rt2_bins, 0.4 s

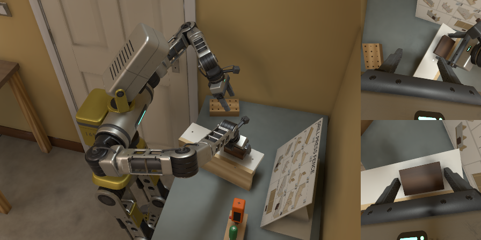R 459 138 174, 12 41 -91, 96 -29 0, 102. L 398 249 319, 43 0 -90, 1 -100 0, 82. Base. Camera 598 -909 1445, -24 65 -73, 96 29 -5

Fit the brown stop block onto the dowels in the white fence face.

0 129 129 142 128 128 128 19 128 128 128 128 128 128 65 128 128 128
